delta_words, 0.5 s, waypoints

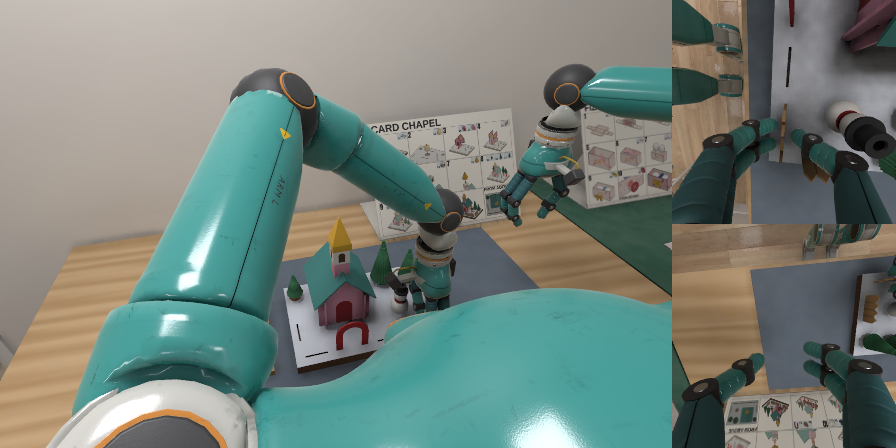R 362 407 598, 0 100 0, -98 0 -20, 42, tips 0 -30 145, 12 29 147, -12 29 147. L 151 551 463, 1 100 -6, -25 6 97, 14, tips 0 16 146, 12 -15 147, -12 -15 146. Base. Camera 1429, -1 58 82, 100 3 0

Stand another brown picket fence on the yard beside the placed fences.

R right 0 cw 1 open 1t500500500i500500500m500500500 L left 1 up 22 cw 1 open 2t500501500i500499500m500499500 B499500500
